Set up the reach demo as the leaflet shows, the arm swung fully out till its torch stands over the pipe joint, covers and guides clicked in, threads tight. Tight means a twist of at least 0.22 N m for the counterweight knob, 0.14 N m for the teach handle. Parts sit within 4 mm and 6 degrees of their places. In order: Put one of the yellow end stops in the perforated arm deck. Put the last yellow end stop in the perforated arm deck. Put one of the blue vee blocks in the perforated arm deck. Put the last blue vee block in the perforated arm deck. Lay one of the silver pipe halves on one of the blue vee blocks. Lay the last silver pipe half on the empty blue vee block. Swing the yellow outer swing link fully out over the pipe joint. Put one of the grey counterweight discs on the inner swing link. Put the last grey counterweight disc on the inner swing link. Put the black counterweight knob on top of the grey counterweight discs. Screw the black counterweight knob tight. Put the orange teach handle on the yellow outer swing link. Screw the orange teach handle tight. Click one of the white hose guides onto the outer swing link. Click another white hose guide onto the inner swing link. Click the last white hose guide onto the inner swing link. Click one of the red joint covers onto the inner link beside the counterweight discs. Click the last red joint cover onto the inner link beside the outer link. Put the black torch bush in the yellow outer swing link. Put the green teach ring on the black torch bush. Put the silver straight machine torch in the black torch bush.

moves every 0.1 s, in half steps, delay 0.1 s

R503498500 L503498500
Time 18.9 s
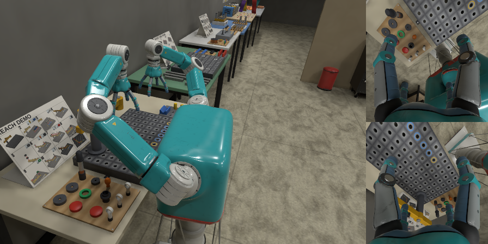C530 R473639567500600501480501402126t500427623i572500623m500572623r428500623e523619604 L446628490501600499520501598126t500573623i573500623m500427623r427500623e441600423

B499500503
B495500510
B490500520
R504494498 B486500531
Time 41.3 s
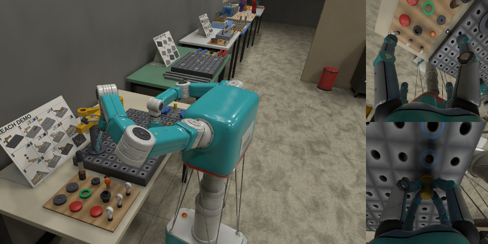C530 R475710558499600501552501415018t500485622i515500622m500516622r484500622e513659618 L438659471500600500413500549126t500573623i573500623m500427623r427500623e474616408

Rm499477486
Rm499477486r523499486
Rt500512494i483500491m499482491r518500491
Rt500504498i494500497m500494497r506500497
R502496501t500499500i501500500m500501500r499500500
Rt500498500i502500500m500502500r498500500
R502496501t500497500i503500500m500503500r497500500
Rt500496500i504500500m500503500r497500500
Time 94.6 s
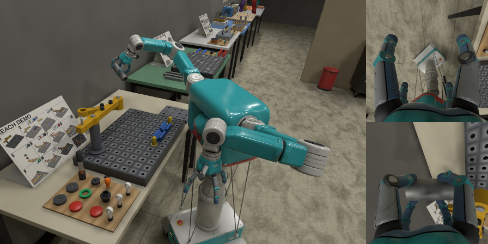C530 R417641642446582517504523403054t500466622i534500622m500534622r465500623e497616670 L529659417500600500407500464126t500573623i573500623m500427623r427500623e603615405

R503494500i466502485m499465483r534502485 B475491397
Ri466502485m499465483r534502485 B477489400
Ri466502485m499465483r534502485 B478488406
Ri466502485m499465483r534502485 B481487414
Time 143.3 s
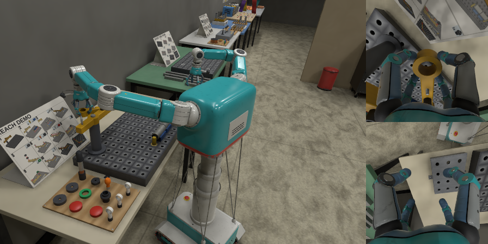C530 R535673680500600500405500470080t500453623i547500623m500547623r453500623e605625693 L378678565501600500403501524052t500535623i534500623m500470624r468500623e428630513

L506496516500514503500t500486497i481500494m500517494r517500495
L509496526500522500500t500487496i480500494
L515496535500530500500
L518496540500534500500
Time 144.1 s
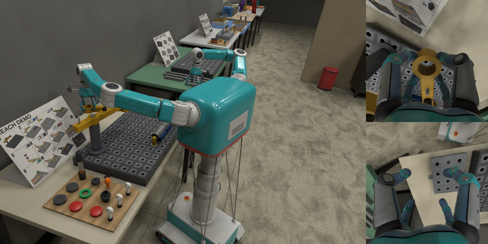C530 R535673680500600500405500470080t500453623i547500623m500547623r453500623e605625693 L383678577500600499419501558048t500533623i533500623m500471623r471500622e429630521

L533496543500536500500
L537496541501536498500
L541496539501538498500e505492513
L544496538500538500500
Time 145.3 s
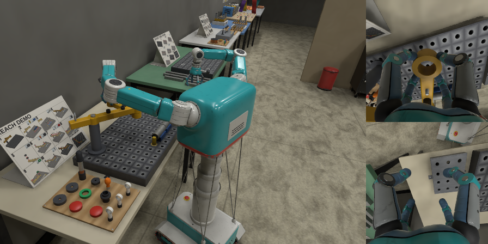C530 R534673680500600500405500470080t500453623i547500623m500547623r453500623e605625693 L410678599500600500486500599048t500533623i533500623m500471623r472500622e431628530

L564496516500534500500m502515495
L565496512500534500500i481499494m502515495
L566496510500534500500i481499494m502515495
L567496508500534500500i481499494m503515495
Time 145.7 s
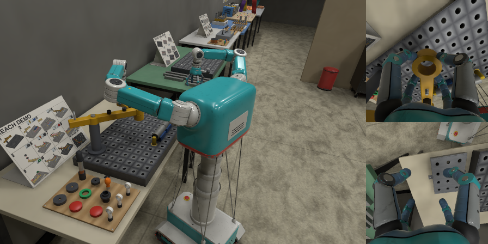C530 R534673680500600500405500470080t500453623i547500623m500547623r453500623e605625693 L424678602500600500513500599048t500533623i533500623m500471623r472500622e431628530

L568496504500534500500i481499494m503515495
L570496501500534500500i481499494m503515495
L571496496500534500500i481499494m503515495r514499496
L571496494500534500500i481499494m503515495r514499496
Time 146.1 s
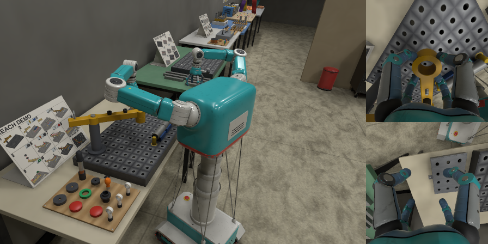C530 R534673680500600500405500470080t500453623i547500623m500547623r453500623e605625693 L438678603500600500538500592048t500533623i533500623m500471623r472500622e432628531

L571496489500534500500i481499494m503515495r513499496
L572496487500534500500i481499494m503515495
L572496485498534499500i481499494m503515495r513499496
L571496479498534499500i480499494m503515495r513499496
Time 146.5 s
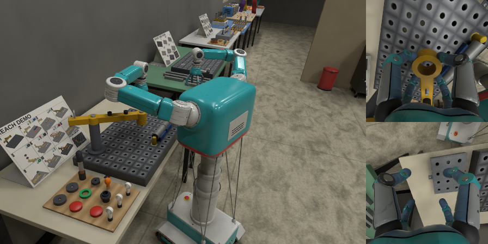C530 R534673680500600500405500470080t500453623i547500623m500547623r453500623e605625693 L453678601500600500561500579048t500533623i533500623m500471623r472500623e432627532

L571496476500534500500i480499494m503515495r513499496
L570496474501534498500i481499494m503515495r513499496
L568496470501534498500i480499493m504515495r513499495
L567496467500532500500i480499493m504515495r513499495
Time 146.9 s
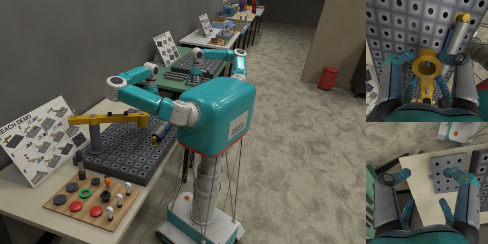C530 R534673680500600500405500470080t500453623i547500623m500547623r453500623e605625693 L467678596501600500580500560048t500533623i533500623m500471623r471500623e432627533

L566496466500532500500i480499493m504515495r513499496
L563496466500534500500i480499494m504515495r513499496e504490508
L555496468500530500500i480499494m504515495r513499496
L545496471500524500500i480499494m504515495r513499496
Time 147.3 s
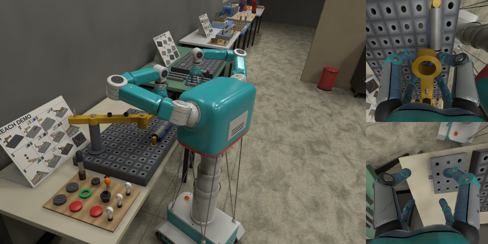C530 R534674680500600500405500470080t500453623i547500623m500547623r453500623e605625693 L480678589500600500593500537048t500533623i533500623m500471623r471500623e433626534

L531496480500514500500i480499493m504515495r513499496
L520496489498508499500i481499494m504515495r513499496
L514496498i481499493m504516494r513499495
L510496502501500498500i481499493m504515495r513499495
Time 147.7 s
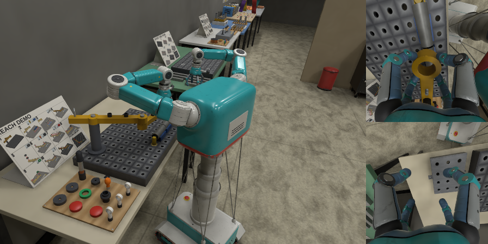C530 R534673680500600500405500470080t500453623i547500623m500547623r453500623e605625693 L485678585500600499596501526048t500532623i533500623m500470623r471500623e433625535

Li481498493m504515495r513498495
Li481498494m504516495r513498496
L508496503t500492497i485499496m503512496r510499497
L504494501t500497499i495500499m501504499r504500499
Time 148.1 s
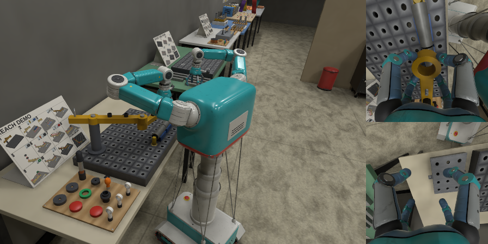C530 R534673680500600500405500470080t500453623i547500623m500547623r453500623e605625693 L485678585500600499596500527048t500531623i533500623m500470623r471500623e433625535

L501492498498500499500t500501500i501500500m500499500r499500500
Lt500502500i502500500m500498500r498500500
L500494500500500500500t500503500i502500500m500497500r497500500
Lt500504500i503500500m500497500r496500500
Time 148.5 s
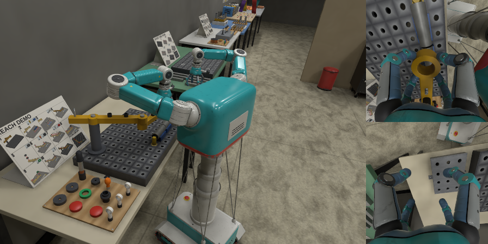C530 R535673680500600500405500470080t500453623i547500623m500547623r453500623e605625693 L486677584500600498596500526053t500533623i536500623m500467623r469500623e433625535

Lt500506500i505500500m500493500r492500500
Li503500500m500494500
hold
L500498500
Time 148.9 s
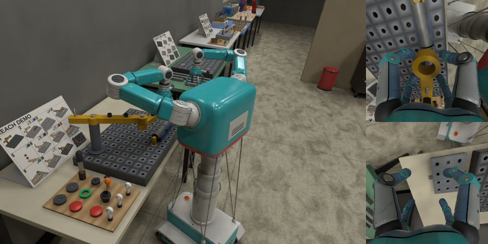C530 R535673680500600500405500470080t500453623i547500623m500547623r453500623e605625693 L485677585500600499596500526064t500539623i539500623m500461623r462500623e433625535

hold
hold
hold
L501476498
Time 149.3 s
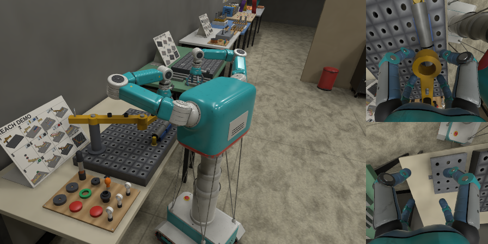C530 R535673680500600500405500470080t500453623i547500623m500547623r453500623e605625693 L485677585500600499596500526066t500539623i539500623m500460623r461500623e433625535

L500454500
L494434498500498500500
L484424491500496500500
L459420478500490500500
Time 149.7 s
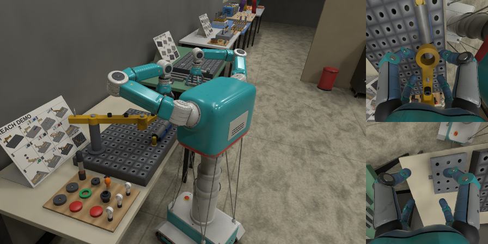C530 R535673680500600500405500470080t500453623i547500623m500547623r453500623e605625693 L484667585501600499596500527066t500539623i539500623m500460623r461500623e434621534

L437424465500484500500
L423436453500478500500
L419446445499472502500
L418456440499470502500e499488404
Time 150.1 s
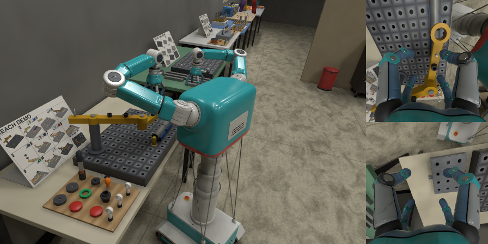C530 R535673680500600500405500470080t500453623i547500623m500547623r453500623e605625693 L470653577501600499592500540066t500539623i539500623m500460623r461500623e433615520

L417462437500470500500e505492403
L416468431500468500500e510498406
L418472430499468502500e515500410
L420476426499470502500
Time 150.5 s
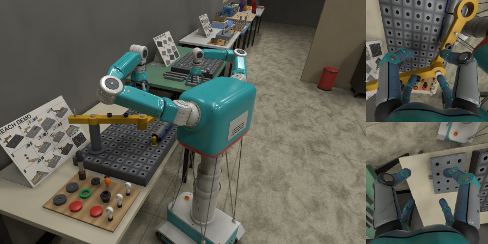C530 R535673680500600500405500470080t500453623i547500623m500547623r453500623e605625693 L452645563501600499580500560066t500539623i539500623m500460623r461500623e433614499

L422480423499470502500
L423484419500468503500
L424490417500468503500
L427494416500468500500
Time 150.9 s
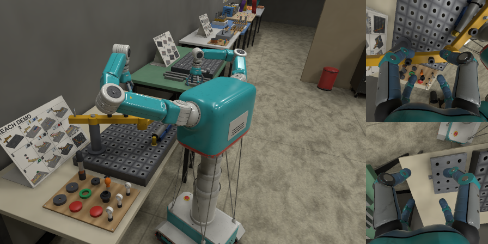C530 R535673680500600500405500470080t500453623i547500623m500547623r453500623e605625693 L435642546500600499564500577066t500539623i539500623m500460623r461500623e438615481

L430498416500468500500
L432504413499470502500
L433510411499470502500
L436516411500468500500
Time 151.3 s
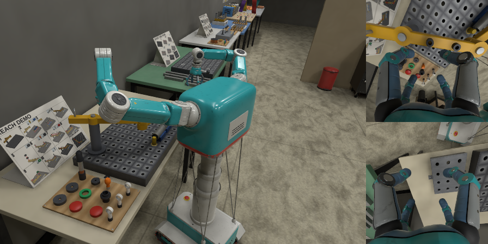C530 R535673680500600500405500470080t500453623i547500623m500547623r453500623e605625693 L419643528500600499544500590066t500539623i539500623m500460623r461500623e445617468

L439522410500468500500
L443530411499470502500
L446538413500470503500
L451546414500468503500
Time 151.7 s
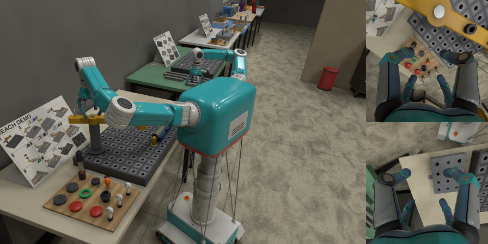C530 R535673680500600500405500470080t500453623i547500623m500547623r453500623e605625693 L406649509501600500522500598066t500539623i539500623m500460623r461500623e452618459

L454552416499468502500
L459560420500468500500
L464568423500470500500
L471578430499470502500
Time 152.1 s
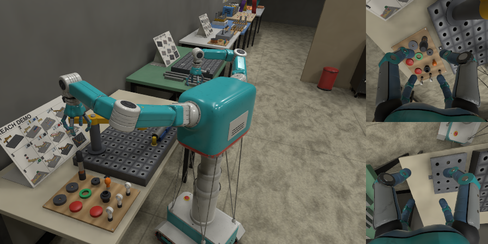C530 R535673680500600500405500470080t500453623i547500623m500547623r453500623e605625693 L396662491501600500498500600066t500539623i539500623m500460623r461500623e457618454

L476584437499468502500
L480590445502468501500
L485594452502470501500
L490596461500470500500
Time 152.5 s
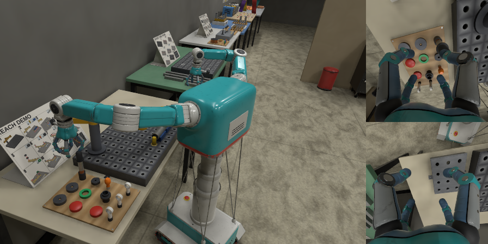C530 R535673680500600500405500470080t500453623i547500623m500547623r453500623e605625693 L391682478500600500475500597066t500539623i539500623m500460623r461500623e459618452

L494596471500470500500
L495586479499472502500
L498574486500476503500
L499558494502484501500
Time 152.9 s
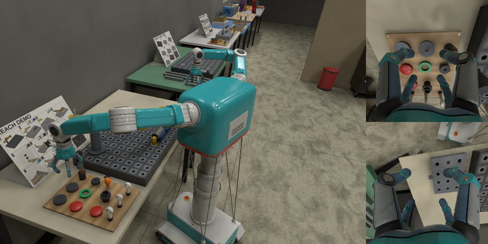C530 R535673680500600500405500470080t500453623i547500623m500547623r453500623e605625693 L390702472500600500455500589066t500539623i539500623m500460623r461500623e455622454

L501544498500490500500
L501522498
L501504498
hold
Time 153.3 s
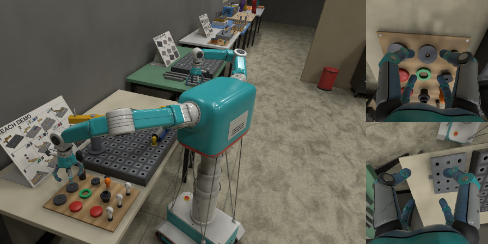C530 R535673680500600500405500470080t500453623i547500623m500547623r453500623e605625693 L390710472500600500449500586066t500539623i539500623m500460623r461500623e453625455

hold
L504516501
L507536500
L506552499
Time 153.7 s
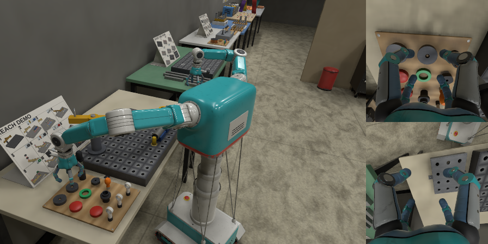C530 R535673680500600500405500470080t500453623i547500623m500547623r453500623e605625693 L390713472500600500449500586066t500539623i539500623m500460623r461500623e453625455

L503554500
L503546500
L501530498
L500514500
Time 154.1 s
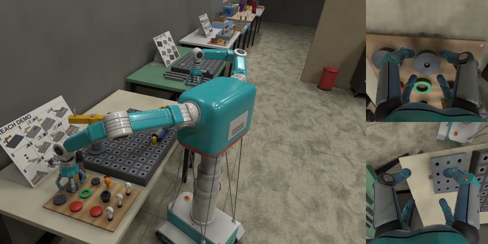C530 R535673680500600500405500470080t500453623i547500623m500547623r453500623e605625693 L391724472500600500449500586066t500539623i539500623m500460623r461500623e450630456

hold
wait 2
L501496498t500496501i495500500m500505500r505500501
hold
Lt500495500i494500500m500505500r505500500
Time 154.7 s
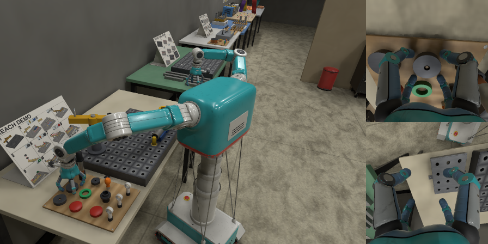C530 R535673680500600500405500470080t500453623i547500623m500547623r453500623e605625693 L391725472500600500449500586065t500539623i539500623m500461623r462500623e449631457

Lt500494500i494500500m500505500r506500500
Lt500494500i494500500m500505500r506500500
Lt500499500i494500500m500505500r505500500
Li499500500m500505500r501500500
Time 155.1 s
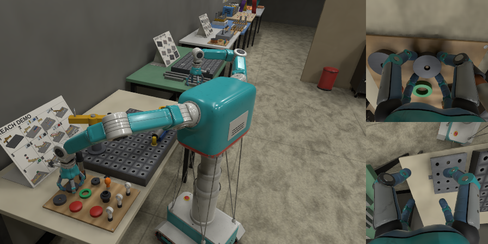C530 R535673680500600500405500470080t500453623i547500623m500547623r453500623e605625693 L391725472500600500449500586053t500533624i533500624m500467623r468500624e449631457

Lt500496499i495500499m500504499r505500499
Lt500489497i487500496m500510497r513500496
Lt500484495i479500492m500518493r520500492
Lt500483494i477500491m500520492r522500491
L500488500
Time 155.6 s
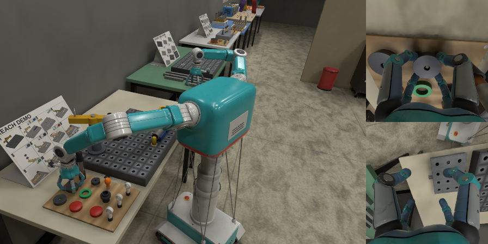C530 R535673680500600500405500470080t500453623i547500623m500547623r453500623e605625693 L391725472500600500449500586048t500531623i531500623m500470623r470500623e449631457

L500474500
L500460500
L503452500
L503458500
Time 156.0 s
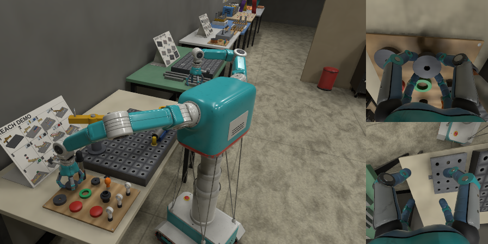C530 R535673680500600500405500470080t500453623i547500623m500547623r453500623e605625693 L391720472500600500449500586048t500531623i531500623m500470623r470500623e450629456

L501474498
hold
hold
L500474500
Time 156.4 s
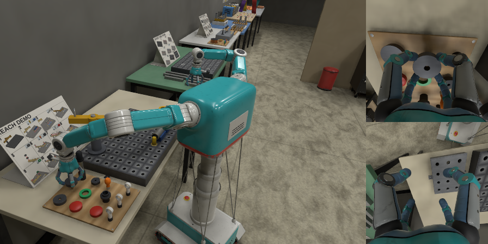C530 R535673680500600500405500470080t500453623i547500623m500547623r453500623e605625693 L391716472500600500449500586048t500531623i531500623m500470623r470500623e452627455

L500450500502498501500
L497428500502494501500
L496414502500492500500
L492400504500490500500
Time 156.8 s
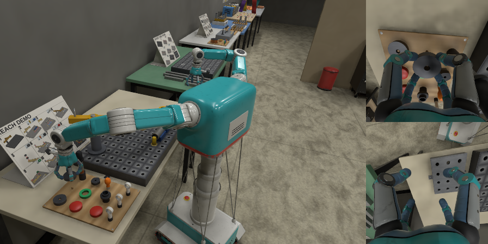C530 R535673680500600500405500470080t500453623i547500623m500547623r453500623e605625693 L390706472500600501447499585048t500531623i531500623m500470623r470500623e454624454

L488392506500490500500
L483388510500492500500
L480390515502492501500
L476394520502492501500
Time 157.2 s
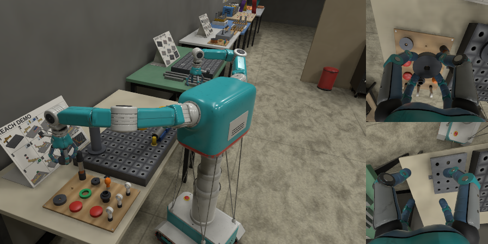C530 R535673680500600500405500470080t500453623i547500623m500547623r453500623e605625693 L387683474499600500442499581048t500531623i531500623m500470623r470500623e457620454

L473396525500492500500
L468398531500492500500
L467402540500490500500
L465410553500490500500e447502565
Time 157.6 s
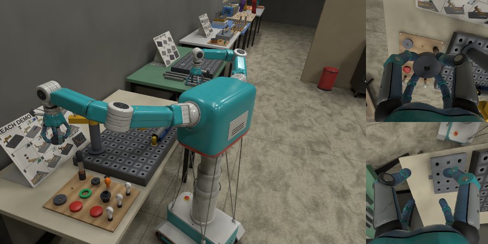C530 R535673680500600500405500470080t500453623i547500623m500547623r453500623e605625693 L380662480499600501437499577048t500531623i531500623m500470623r470500623e451622458

L464420565500492500500
L467434577500492500500
L474452589500492500500
L486470600502492501500t500485495i478501492r521501493
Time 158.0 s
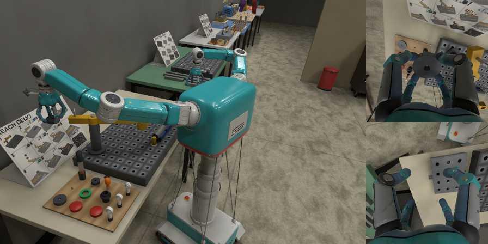C530 R535673680500600500405500470080t500453623i547500623m500547623r453500623e605625693 L373647495499600501432499573048t500531623i531500623m500470623r470500623e439621475

L497486605500494503500i478501492r521501493
L512496601i478501491r521501492
L522500594i478501492r521501492
L531500578i478501492r521501492e500494510
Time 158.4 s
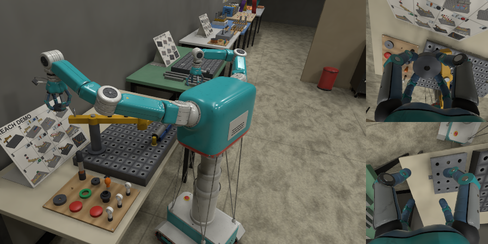C530 R535674680500600500405500470080t500453623i547500623m500547623r453500623e605625693 L373645517498600501429498571048t500531623i531500623m500470623r470500623e434620487

L534498563i478501492r521501492e502490504
L532496542i478501492r521501492
L524498529i478501492r521501492
L514498512i478501492r521501492
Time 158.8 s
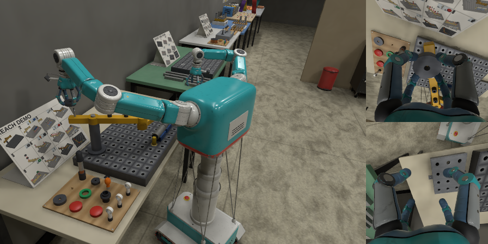C530 R535673680500600500405500470080t500453623i547500623m500547623r453500623e605625693 L379646530498600501429498571048t500531623i531500623m500470623r470500623e434620489

Li478501492r521501492
L503494500i478502492r521502492
L503494500501500498500i478502492r521502492
Li478502492r521502492
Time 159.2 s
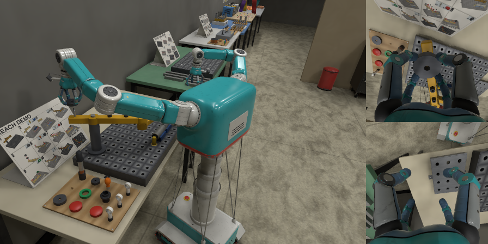C530 R535673680500600500405500470080t500453623i547500623m500547623r453500623e605625693 L380647531498600501429498571048t500531623i531500623m500470623r470500623e434620488

Li478502492r521502492
Li478502492r521502492
Li478502492r521502492
Li478502492r521502492
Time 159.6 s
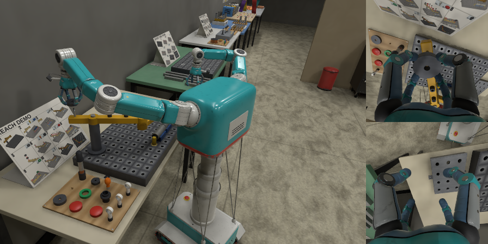C530 R535673680500600500405500470080t500453623i547500623m500547623r453500623e605625693 L380646531499600501429498571048t500531623i531500623m500470623r470500623e434620489

L502492497i478502492r521502492
Li478502492r521502492
Li478502492r521502492
L503496500i478502492r521502492
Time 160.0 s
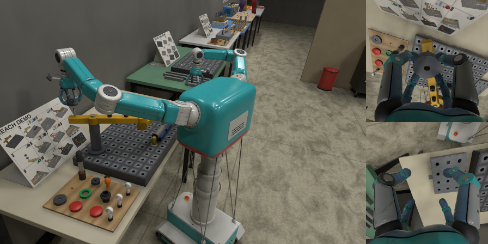C530 R535673680500600500405500470080t500453623i547500623m500547623r453500623e605625693 L380646531499600501429498571048t500531623i531500623m500470623r470500623e434620489

Li478502492r521502492
L504502501498500499500i478502492r521502492
L505516503497500498500i478502492r521502492
L505526506496500495500i478502492r521502492
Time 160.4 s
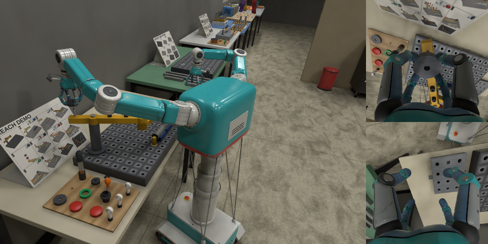C530 R535673680500600500405500470080t500453623i547500623m500547623r453500623e605625693 L380647531499600501429499571048t500531623i531500623m500470623r470500623e434620488

L505526503i478502492r521502492
L503516500i478502492r521502492
Li478502492r521502492
Li478502492r521502492
